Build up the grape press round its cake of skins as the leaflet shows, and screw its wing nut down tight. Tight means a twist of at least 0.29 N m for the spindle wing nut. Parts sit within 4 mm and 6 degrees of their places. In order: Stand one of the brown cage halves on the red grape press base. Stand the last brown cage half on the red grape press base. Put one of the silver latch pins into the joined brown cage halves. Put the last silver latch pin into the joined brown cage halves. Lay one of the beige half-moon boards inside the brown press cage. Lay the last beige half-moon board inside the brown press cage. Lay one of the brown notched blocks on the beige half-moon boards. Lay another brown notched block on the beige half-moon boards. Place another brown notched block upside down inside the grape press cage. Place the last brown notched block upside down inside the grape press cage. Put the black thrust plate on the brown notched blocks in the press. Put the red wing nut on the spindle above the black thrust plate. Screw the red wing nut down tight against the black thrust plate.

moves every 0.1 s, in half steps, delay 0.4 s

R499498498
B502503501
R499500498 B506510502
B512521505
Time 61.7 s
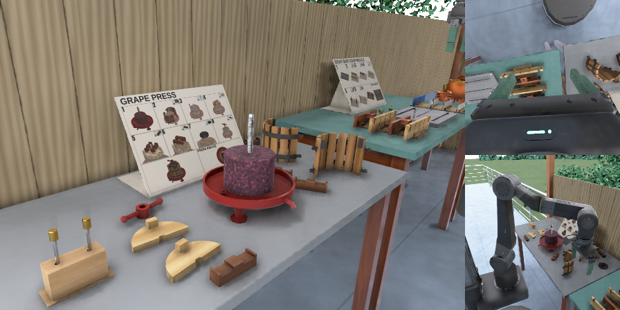C521 R682509536500600500422500437110e673424448

B518531507
B523540509
B526547511
B529552512
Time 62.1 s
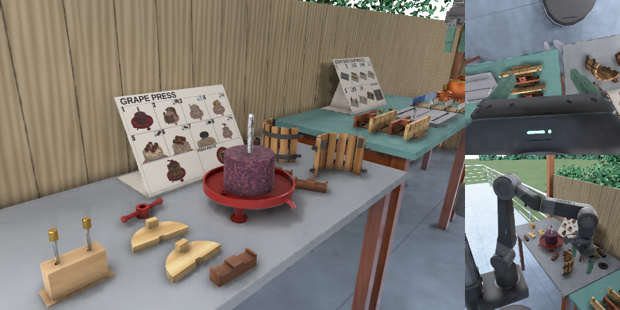C521 R679509536500600500423499437110e671424447

B531555513
B532556513
B531555513
B529552512
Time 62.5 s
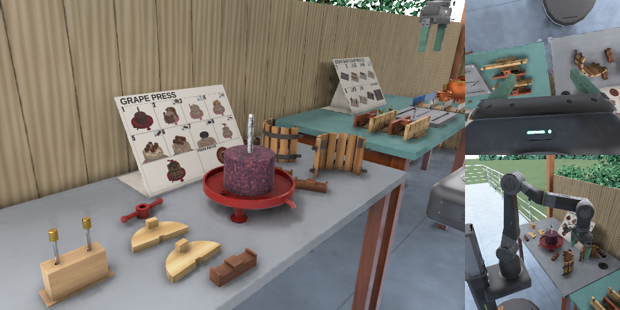C521 R654509532500600500425500434110e651424444

B526547511
B523540509
B518532507
B512522505
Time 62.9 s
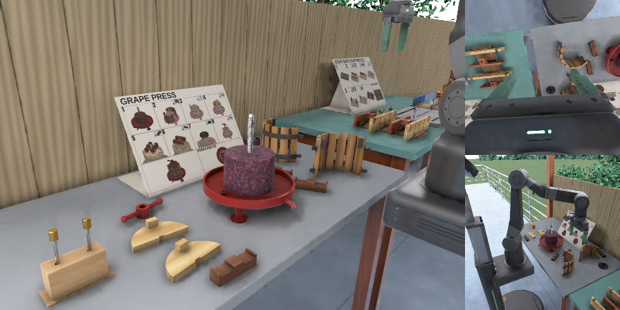C521 R622509526500600500427500431110e623424438

B506511503
hold
hold
hold
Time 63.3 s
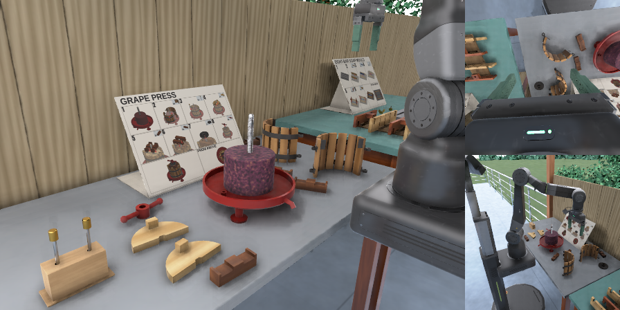C521 R600509521500600500429500430110e602424432

hold
hold
R495500498500490500460
R488508499500478500460
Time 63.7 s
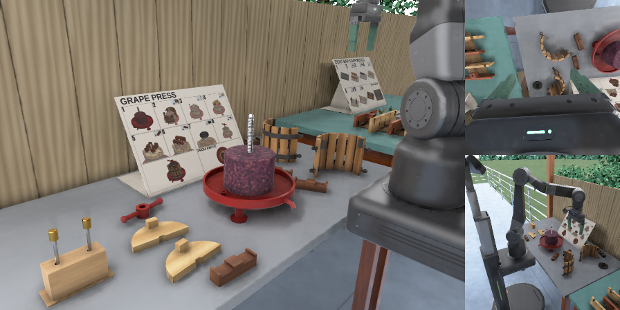C521 R599509520500600500429500429110e598424431

R482540501500464500460
R479576503500454500500
R475604504500448500460
R472618504502446499460
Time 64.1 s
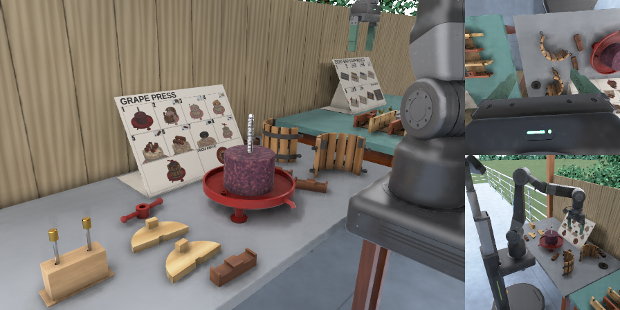C521 R598509520500600500433500426110e598424431

R472622504503448501470
R476622502501450502500
R479622503500452500500
R479618503502458499500
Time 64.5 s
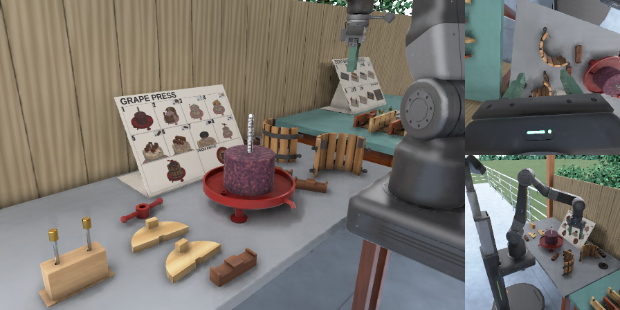C521 R593527521500600499463499407070e596426438

R482602501503468501500
R488582499501476502500
R495556498500486500500
R499534498502494499500
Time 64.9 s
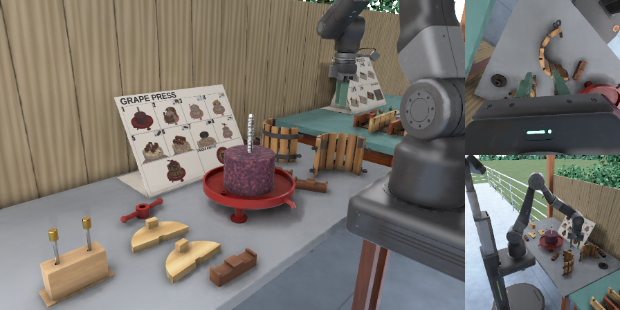C521 R588554522500600499500499400040e591432452

R499514498
hold
R501498497
hold
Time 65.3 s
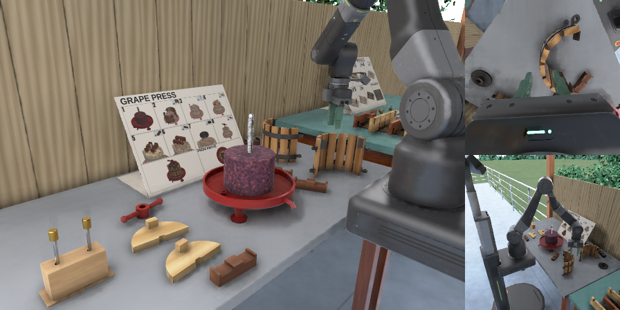C521 R586571523500600500515499401040e586439465

hold
hold
R500498496
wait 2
R501498497
hold
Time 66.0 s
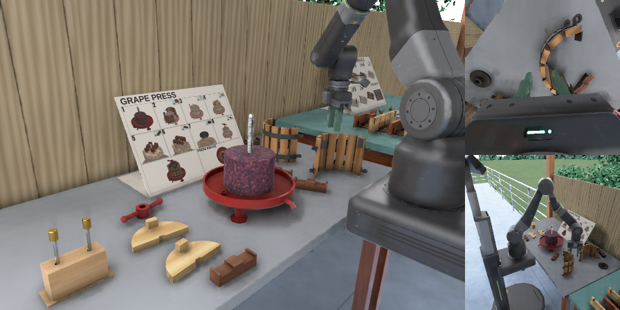C521 R586572523500600500516500401040e585440466

hold
R501518497
R499536498
R499540498
R499534498
R501518497
R501504497
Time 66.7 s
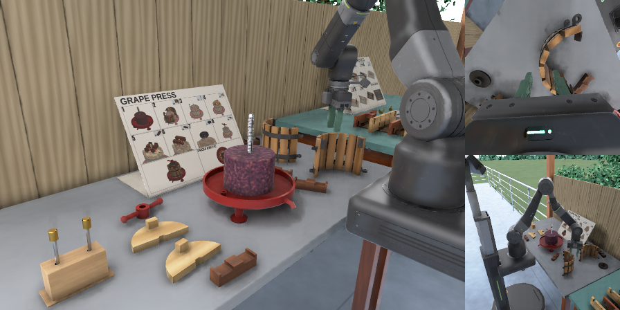C521 R586573522500600500516500401040e585441467

hold
R501498497500502500460
hold
hold
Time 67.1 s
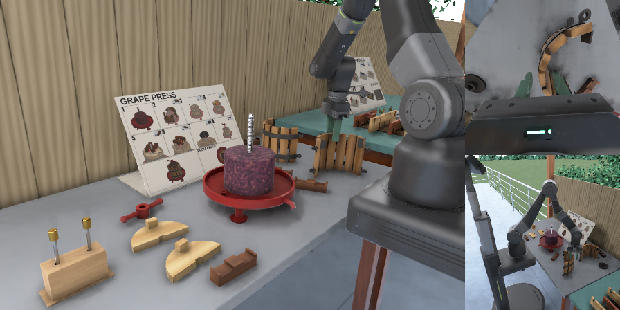C521 R586581523500600500516500401040e584444472

hold
hold
hold
hold
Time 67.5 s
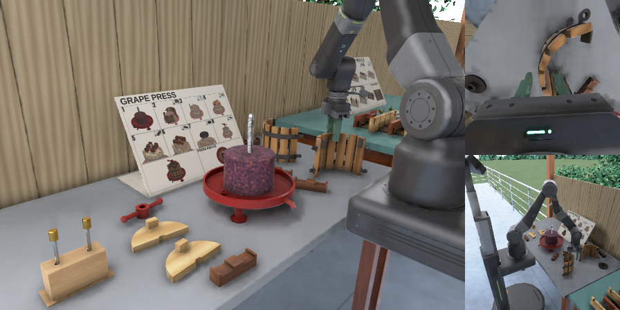C521 R586581523500600500515500401040e584444472

hold
R499492498
R499482498
R501468497
R501456497
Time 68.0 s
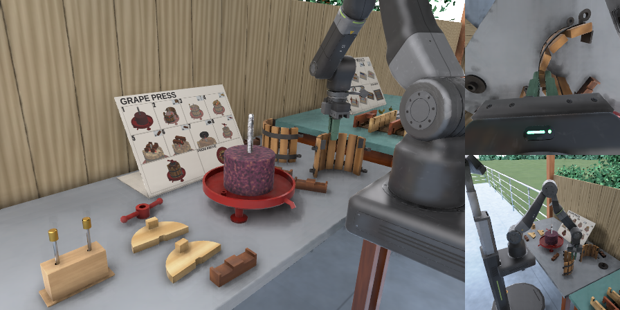C521 R586581523500600500515500401011e584444472

R501456497
R501468497
R499482498
R499490498
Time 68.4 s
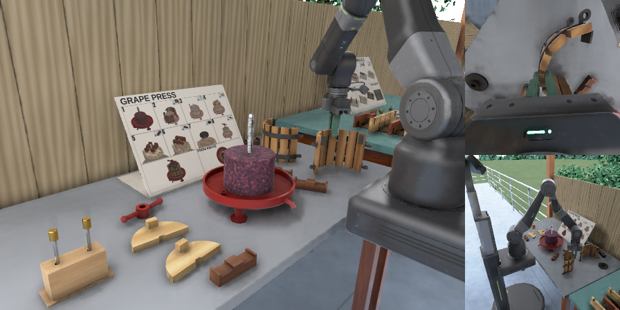C521 R586576523500600500515500401011e584443469

hold
hold
R501498497
R497488495498498501500
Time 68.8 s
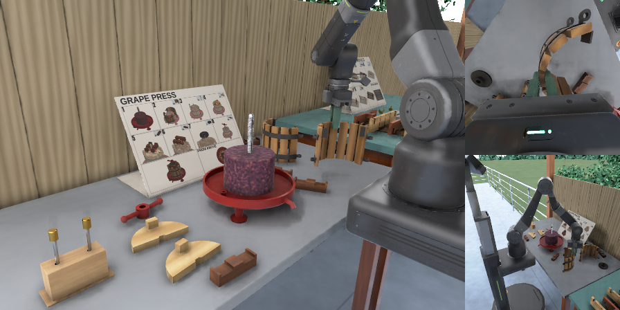C521 R586571523500600500515500401011e586439465

R489470492
R473446487500496500500
R453426476500490500500
R434412467500486500500
R424406464500486500500
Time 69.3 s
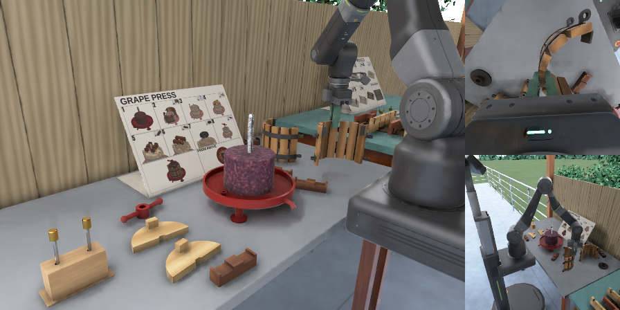C521 R585569522500600500516500401011e586439464

R417408461500484500500
R415412460500484500500
R412414459501484502500
R408416457498482501500
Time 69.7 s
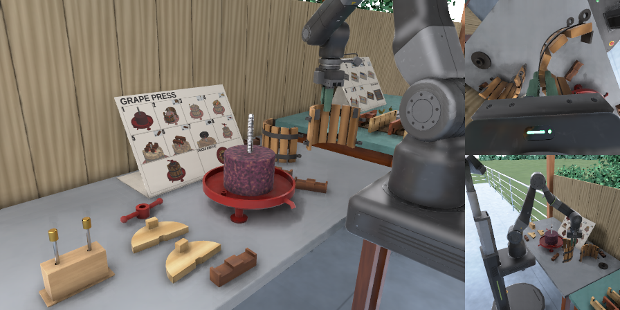C521 R574553517500600500523500403011e585433452

R405420456498482501500
R405424456500482500500
R403428455501480502500
R399434452499480503500
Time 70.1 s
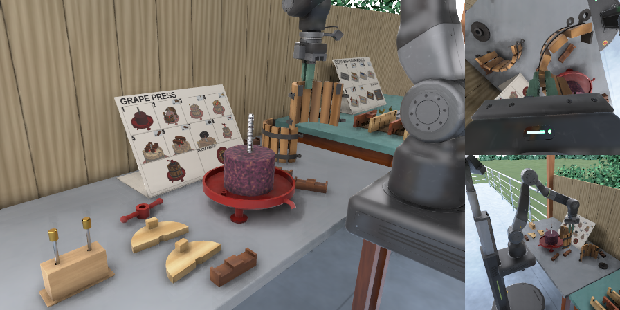C521 R555534509500600500535500406011e584427437

R394444451498480501500
R390454448500480500500
R390470448500478500500
R393492446498478501500
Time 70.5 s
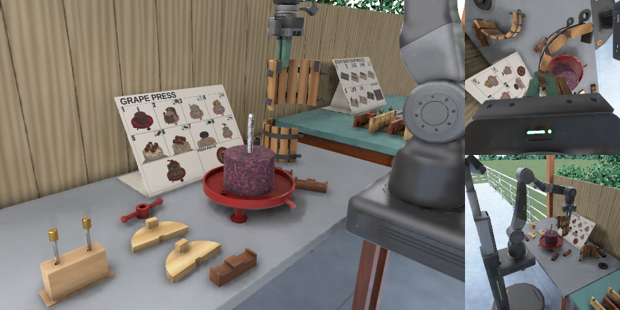C521 R534518500500600501548500412011e583426429

R404520452498480501500
R420550457498484501500
R441580466500488500500
R460606476500492500500
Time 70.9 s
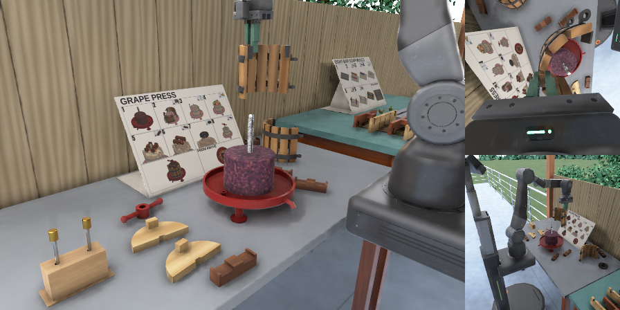C521 R507510487500600500562500422011e573428427

R479614482498494501500
R497610486
R508600486
R516592484
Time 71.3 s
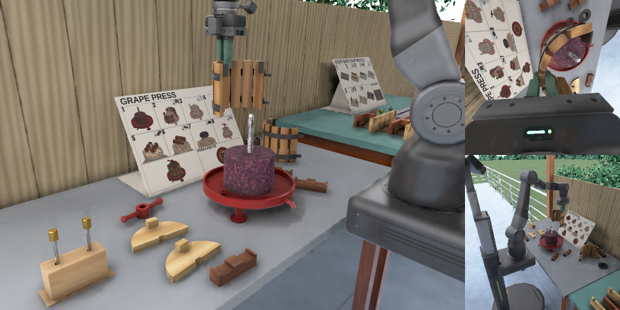C521 R494523480501600501569500428011e564431427

R520584482
R520576482
R517562486
R513544491
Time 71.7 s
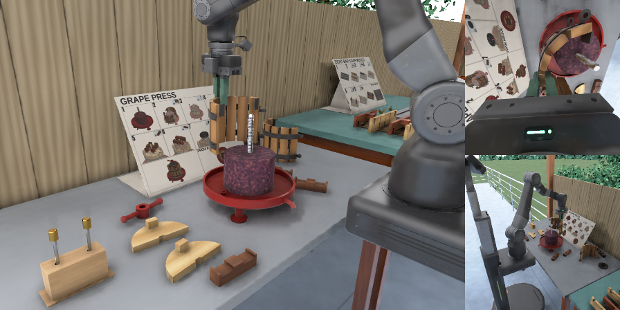C521 R493547477500600500570500429011e555435430

R508524493
hold
hold
R503496501
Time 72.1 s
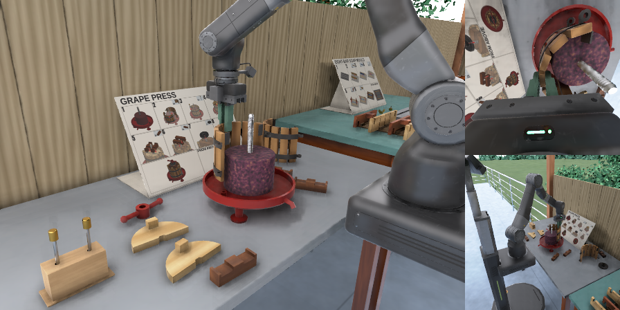C521 R496563474500600500570500429011e549439432

hold
hold
hold
R503498501
hold
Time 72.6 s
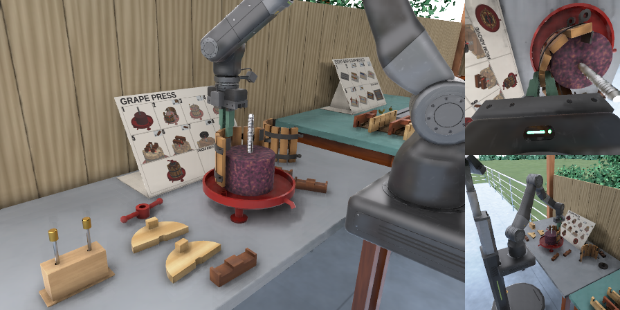C521 R497565474500600500570500429011e548440433

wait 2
R504498498
R507502496
R509504495
R508504493
R508506493
R509506495
R509504495
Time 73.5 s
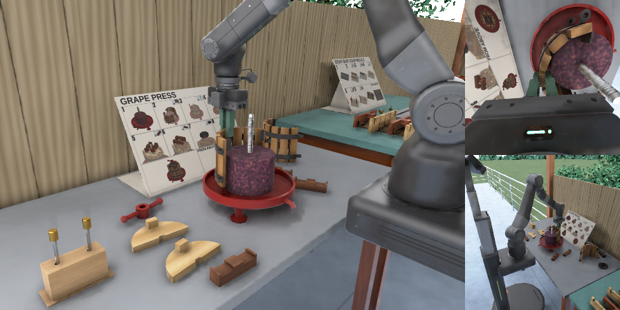C521 R497565473500600500570500429011e548440433

R507504496
R504504495
hold
R504500498500500500500
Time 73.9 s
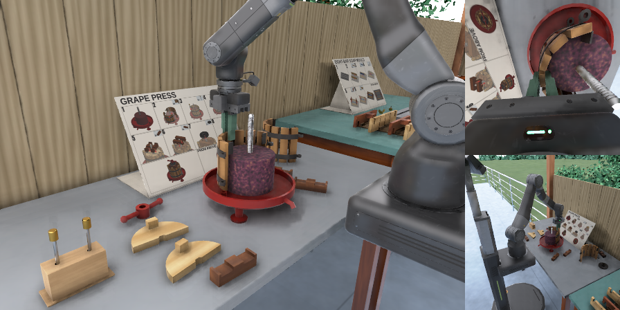C521 R499567472500600500570500429011e547440433

hold
hold
R502498499
hold
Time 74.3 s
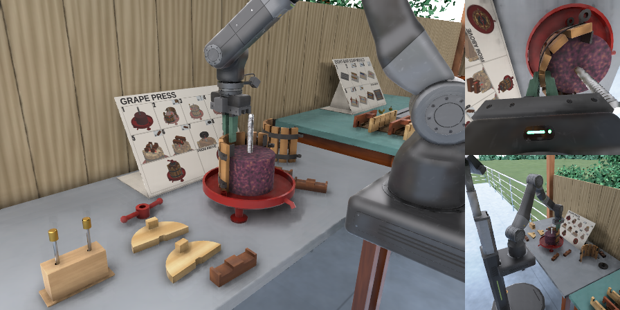C521 R499568472500600500571500429011e547440433

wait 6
R502498499500500500519
hold
hold
hold
R502494499
R504480500
R504464500
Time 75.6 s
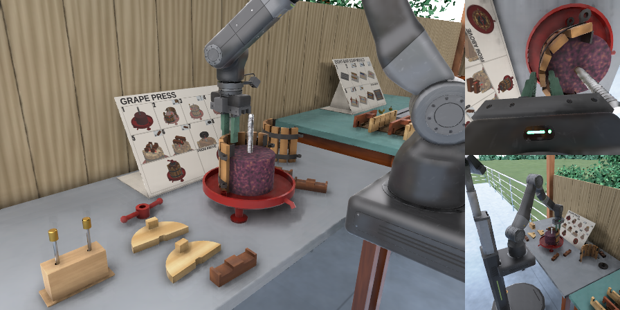C521 R499568472501600500570500429030e547441433

R504448503501502502500
R507440512501508502500
R519450535500526500500
R532468562500544500510
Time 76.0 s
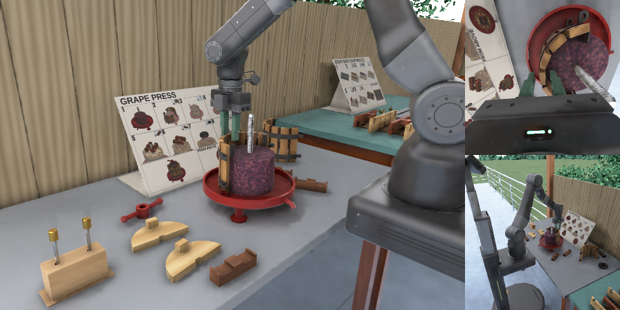C521 R499565472500600500570500429030e548440432

R543486588500562500500
R549496603500572500500
R552504608500576500500
R552510608500578500500
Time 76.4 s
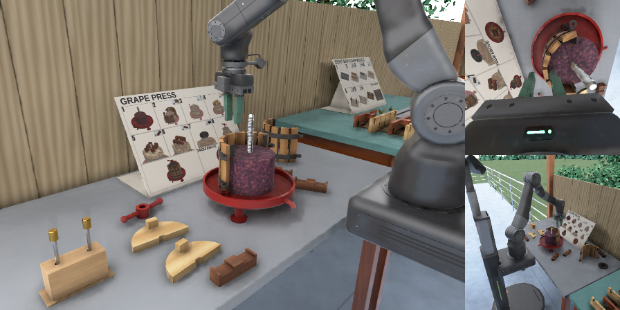C521 R502555477500600500560500420030e555436431

R552516608500578500500
R553520606500576500500
R553522606502576499500
R550526605502574499500
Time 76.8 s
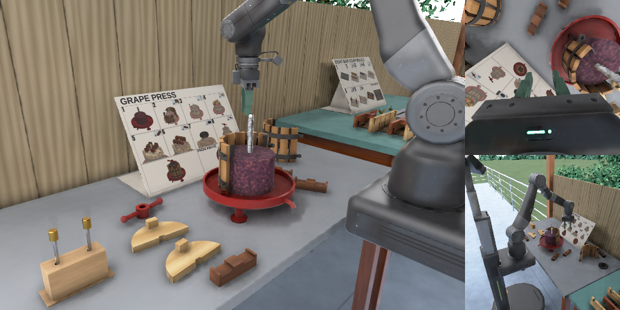C521 R512554500500600500510500400040e558437441

R548532601502572499500
R546536593502566499500
R538538575501554502500
R528536555501540502500
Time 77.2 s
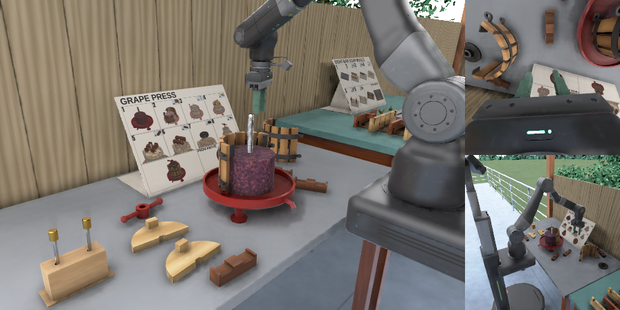C521 R523559523500600500453500412040e559444456

R515530533502524499500
R507522512502512499500
R503512501
hold
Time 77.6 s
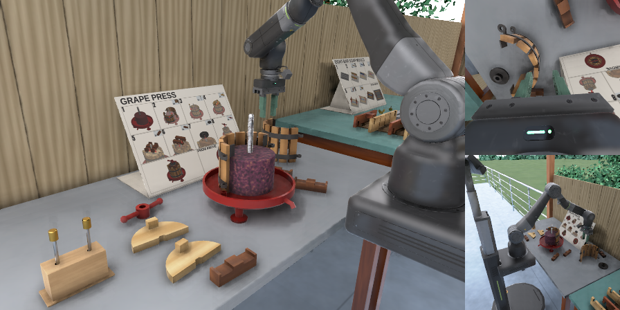C521 R533568544500600499417499444040e560455473

hold
hold
hold
R499498498
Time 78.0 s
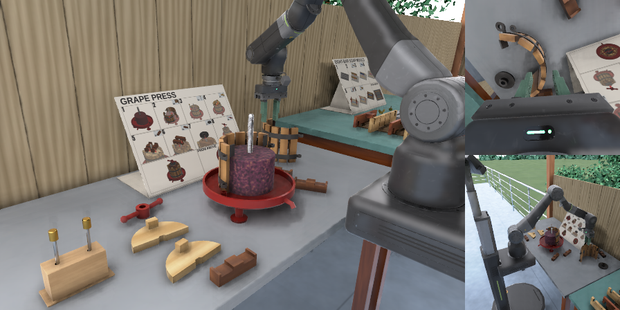C521 R534572546500600500414500449040e559457476

R498498496
R498498496
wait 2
R501518497
R501536497
R499542498
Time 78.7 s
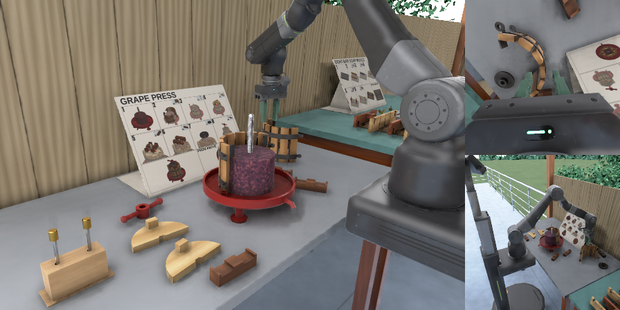C521 R534572545500600500414500449040e559457475

R499534498
R501518497
hold
hold
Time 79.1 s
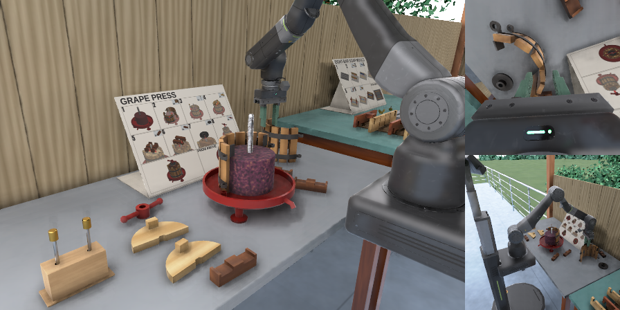C521 R534577545500600500414500449040e558459477

R500498500500500500460
hold
hold
hold
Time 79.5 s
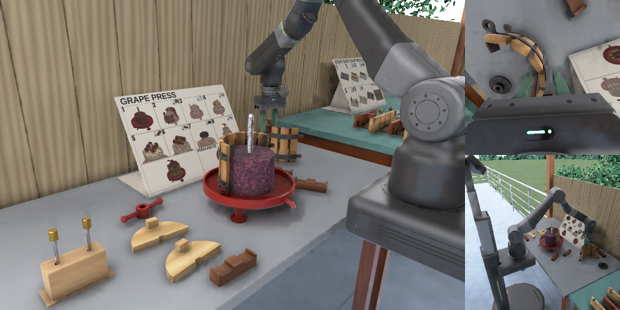C521 R534581545500600500414500449040e557462479

hold
R501498497
R501496497
R501486497
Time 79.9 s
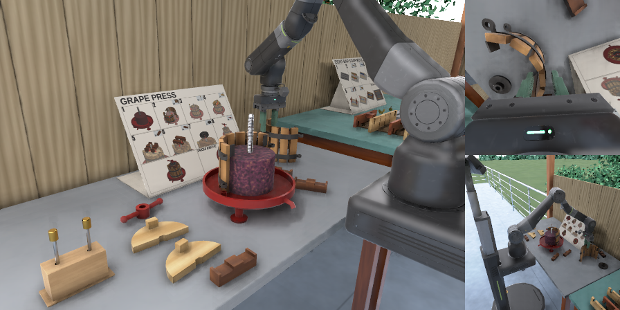C521 R533581545500600500414500449014e557462479

R501474497
R501460497
R502454499
R500462500
R501474497
